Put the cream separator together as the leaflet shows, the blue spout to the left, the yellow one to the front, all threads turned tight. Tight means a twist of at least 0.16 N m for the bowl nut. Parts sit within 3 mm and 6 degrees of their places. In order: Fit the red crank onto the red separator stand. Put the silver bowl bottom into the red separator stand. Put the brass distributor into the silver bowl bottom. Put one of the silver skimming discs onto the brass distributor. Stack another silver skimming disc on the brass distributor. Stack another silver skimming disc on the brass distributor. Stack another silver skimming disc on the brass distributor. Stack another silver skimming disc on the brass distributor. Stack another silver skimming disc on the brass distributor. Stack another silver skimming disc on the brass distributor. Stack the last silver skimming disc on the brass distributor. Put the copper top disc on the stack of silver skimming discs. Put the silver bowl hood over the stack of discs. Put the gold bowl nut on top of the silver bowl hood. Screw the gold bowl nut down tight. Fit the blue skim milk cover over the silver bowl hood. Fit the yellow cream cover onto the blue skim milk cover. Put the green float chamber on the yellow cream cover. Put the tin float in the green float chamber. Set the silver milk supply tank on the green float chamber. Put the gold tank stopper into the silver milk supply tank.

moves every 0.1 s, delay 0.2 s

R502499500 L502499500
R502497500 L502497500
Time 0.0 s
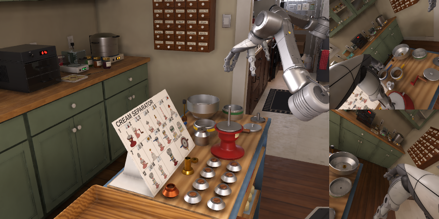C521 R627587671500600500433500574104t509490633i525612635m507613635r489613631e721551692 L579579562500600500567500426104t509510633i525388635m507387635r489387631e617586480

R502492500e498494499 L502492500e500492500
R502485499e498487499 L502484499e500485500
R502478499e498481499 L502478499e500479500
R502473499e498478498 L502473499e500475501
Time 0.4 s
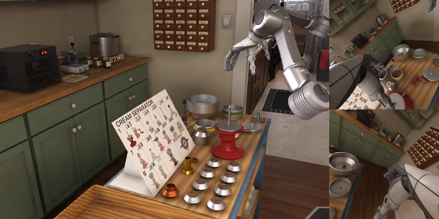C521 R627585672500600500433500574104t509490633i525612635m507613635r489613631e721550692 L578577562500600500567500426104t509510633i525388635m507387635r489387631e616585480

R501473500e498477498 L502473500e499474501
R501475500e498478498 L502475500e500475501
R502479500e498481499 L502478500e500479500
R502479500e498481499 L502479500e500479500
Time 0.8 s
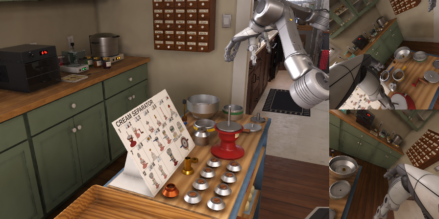C521 R627575671500600500433500574104t509490633i525612635m507613635r489613631e721541692 L579567562500600500567500426104t509510633i525388635m507387635r489387631e616575480

R502479500e498481499 L502478500e500479500
R502480500e498481499 L502480500e500480500
R502481500e498482500 L502480500e500481500
R502478500e498480499 L502478500e500479500
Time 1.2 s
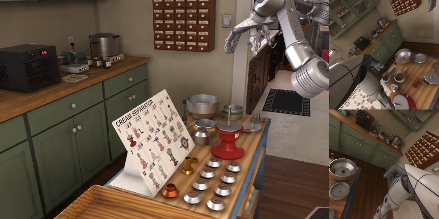C521 R627566671500600500433500574104t509490633i525612635m507613635r489613631e721532692 L579558562500600500567500426104t509510633i525388635m507387635r489387631e616566480

R502478500e498480499 L502477499e500478500
R502478500e498480499 L502478499e500479500
R502480499e498481500 L502480500e500480500
R502485499e498484500 L502485500e500484500
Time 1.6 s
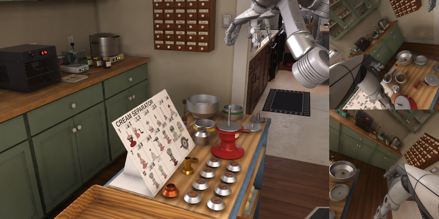C521 R627558672500600500433500574104t509490633i525612635m507613635r489613631e721523692 L579549562500600500567500426104t509510633i525388635m507387635r489387631e616558480

R502492500 L502492500
hold
hold
hold
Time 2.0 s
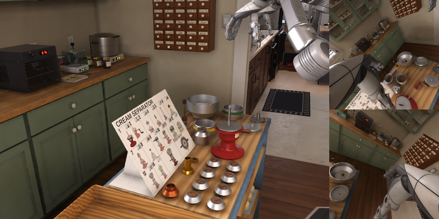C521 R627553671500600500433500574104t509490633i525612635m507613635r489613631e721517692 L579545562500600500567500426104t509510633i525388635m507387635r489387631e616552480

hold
hold
B500503502
B501509507
B502518513
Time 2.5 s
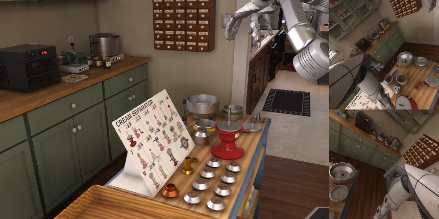C521 R627553671500600500433500574104t509490633i525612635m507613635r489613631e721517692 L579545562500600500567500426104t509510633i525388635m507387635r489387631e616552480

B503527519
B504536524
B504543529
B504548534
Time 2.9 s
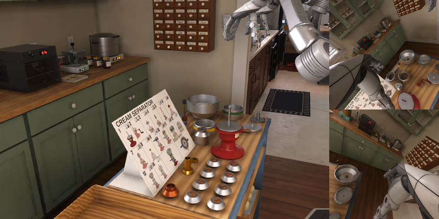C521 R619553664500600500431500572104t509490633i525612635m507613635r489613631e711517687 L574544553500600500570500428104t509510633i525388635m507387635r489387631e614552471

B505553538
B505557540
B505560542
B505562541
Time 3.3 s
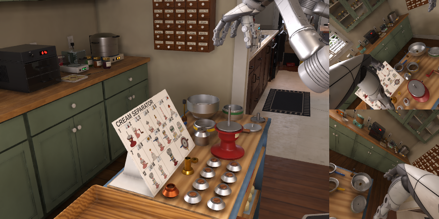C521 R590552634500600500423500564104t509490633i525612635m507613635r489613631e676516665 L558544519500600500577500436104t509510633i525388635m507387635r489387631e607552439

B505560542
B504559543
B504556540
B505551536
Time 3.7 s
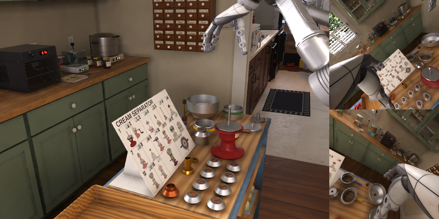C521 R567552605500600500417500555104t509490633i525612635m507613635r489613631e652516646 L548543487500600500583500445104t509510633i525388635m507387635r489387631e604554415

B505544531
B504537526
B503529521
B502521515
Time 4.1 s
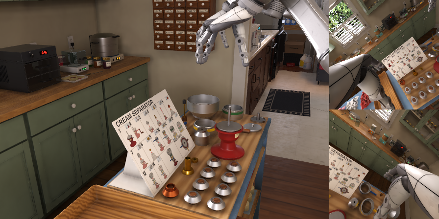C521 R545553570501600500411501546104t509490633i525612635m507613635r489613631e626517620 L538545450501600500589499454104t509510633i525388635m507387635r489387631e603553387

B501512509
hold
hold
hold
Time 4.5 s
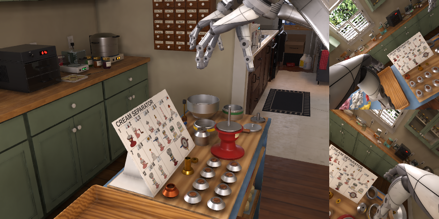C521 R539552555500600500409500542104t509490633i525612635m507613635r489613631e616516609 L537544435500600500591500458104t509510633i525388635m507387635r489387631e604553374

hold
hold
hold
hold
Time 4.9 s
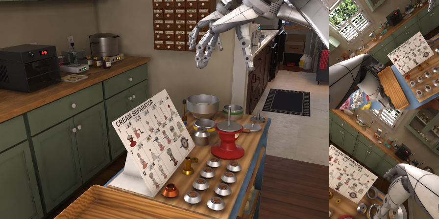C521 R539552556500600500409500542104t509490633i525612635m507613635r489613631e615516608 L538544436500600500591500458104t509510633i525388635m507387635r489387631e604554374

hold
hold
hold
hold
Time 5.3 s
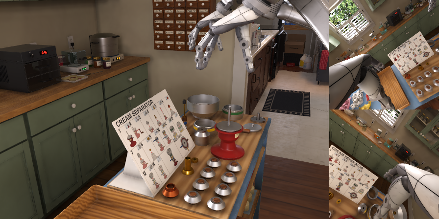C521 R539552555500600500409500542104t509490633i525612635m507613635r489613631e615516608 L537544435500600500591500458104t509510633i525388635m507387635r489387631e604554374

hold
Lr499517501
Lr499546491
L501501498i501500500r500566460
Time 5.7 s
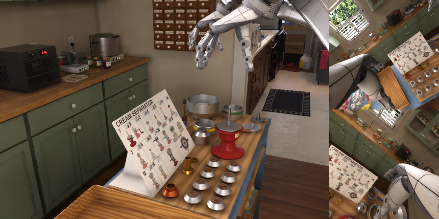C521 R539552555500600500409500542104t509490633i525612635m507613635r489613631e615516608 L537544435500600500591500458104t509510633i525388635m507387635r489387631e604554374

Lr501550443
Lr502523452
Lr501503477
Lr500500493
